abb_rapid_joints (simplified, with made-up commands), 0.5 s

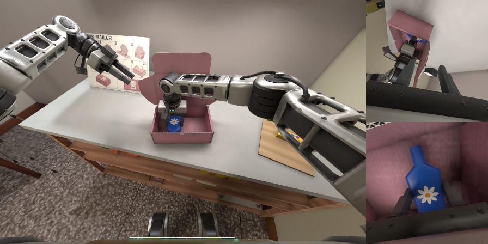R joints 81 0 -98 61 85 -79 63, 491 41 22, 0 0 -100, 0 100 0, 62. L joints 82 38 -67 50 119 -93 -67, 567 212 210, -6 -71 -71, 99 7 -15, 49. Torso joints 386. Base. Head 0 49. Camera 118 0 456, 66 0 -75, 0 -100 0
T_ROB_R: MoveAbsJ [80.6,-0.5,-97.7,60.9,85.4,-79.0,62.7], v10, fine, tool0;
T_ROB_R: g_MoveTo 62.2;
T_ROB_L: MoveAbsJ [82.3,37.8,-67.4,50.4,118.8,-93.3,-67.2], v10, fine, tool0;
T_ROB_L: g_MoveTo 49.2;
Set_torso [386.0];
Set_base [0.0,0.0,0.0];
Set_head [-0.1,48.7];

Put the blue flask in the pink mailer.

T_ROB_R: MoveAbsJ [80.6,-0.5,-98.4,60.8,85.8,-78.4,62.7], v10, fine, tool0;
T_ROB_R: g_MoveTo 74.2;
T_ROB_L: MoveAbsJ [82.4,37.8,-67.4,50.3,118.8,-93.3,-67.1], v10, fine, tool0;
Set_base [0.1,-0.1,0.0];
